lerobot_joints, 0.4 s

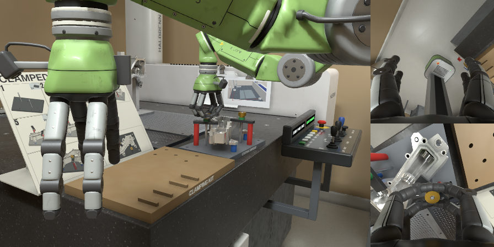R joints 15 17 18 76 122 144 49, 541 -318 960, 0 0 -100, 51 86 0, 0, tips 19 -3 130, 18 5 130, -18 5 131, -18 -4 131. L joints 31 -26 84 53 123 144 -148, 415 396 1025, 0 0 -100, 49 -87 0, 126, tips 18 74 147, 18 -74 147, -18 -74 147, -18 74 147. Torso joints 824. Base. Camera 174 664 1157, 40 -89 -20, -91 -42 2
{"right_j1.pos": 14.6, "right_j2.pos": 17.0, "right_j3.pos": 18.5, "right_j4.pos": 76.0, "right_j5.pos": 122.5, "right_j6.pos": 144.5, "right_j7.pos": 48.6, "right_grip.pos": 0, "right_thumb_x.pos": 18.8, "right_thumb_y.pos": -3.2, "right_thumb_z.pos": 130.0, "right_index_x.pos": 18.4, "right_index_y.pos": 4.8, "right_index_z.pos": 130.1, "right_middle_x.pos": -18.4, "right_middle_y.pos": 4.9, "right_middle_z.pos": 131.0, "right_ring_x.pos": -18.4, "right_ring_y.pos": -3.7, "right_ring_z.pos": 130.8, "left_j1.pos": 30.9, "left_j2.pos": -25.5, "left_j3.pos": 83.6, "left_j4.pos": 53.1, "left_j5.pos": 122.9, "left_j6.pos": 144.2, "left_j7.pos": -148.5, "left_grip.pos": 100, "left_thumb_x.pos": 18.4, "left_thumb_y.pos": 74.0, "left_thumb_z.pos": 146.6, "left_index_x.pos": 18.4, "left_index_y.pos": -74.1, "left_index_z.pos": 146.5, "left_middle_x.pos": -18.4, "left_middle_y.pos": -74.1, "left_middle_z.pos": 146.5, "left_ring_x.pos": -18.4, "left_ring_y.pos": 74.1, "left_ring_z.pos": 146.5, "t1.pos": 824.4, "forward.pos": 0.0, "left.pos": 0.0, "turn_left.pos": 0.0}

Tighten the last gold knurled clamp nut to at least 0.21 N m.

{"right_j1.pos": 14.7, "right_j2.pos": 20.4, "right_j3.pos": 11.3, "right_j4.pos": 80.5, "right_j5.pos": 121.3, "right_j6.pos": 146.3, "right_j7.pos": 102.3, "right_grip.pos": 0, "right_thumb_x.pos": 18.8, "right_thumb_y.pos": 6.8, "right_thumb_z.pos": 123.0, "right_index_x.pos": 18.4, "right_index_y.pos": -10.2, "right_index_z.pos": 119.1, "right_middle_x.pos": -18.4, "right_middle_y.pos": -12.1, "right_middle_z.pos": 119.0, "right_ring_x.pos": -18.4, "right_ring_y.pos": 12.3, "right_ring_z.pos": 118.8, "left_j1.pos": 30.9, "left_j2.pos": -25.4, "left_j3.pos": 83.6, "left_j4.pos": 53.0, "left_j5.pos": 122.8, "left_j6.pos": 144.2, "left_j7.pos": -148.4, "left_grip.pos": 100, "left_thumb_x.pos": 18.4, "left_thumb_y.pos": 74.0, "left_thumb_z.pos": 146.6, "left_index_x.pos": 18.4, "left_index_y.pos": -74.1, "left_index_z.pos": 146.5, "left_middle_x.pos": -18.4, "left_middle_y.pos": -74.1, "left_middle_z.pos": 146.5, "left_ring_x.pos": -18.4, "left_ring_y.pos": 74.1, "left_ring_z.pos": 146.5, "t1.pos": 824.4, "forward.pos": 0.0, "left.pos": 0.1, "turn_left.pos": 0.0}
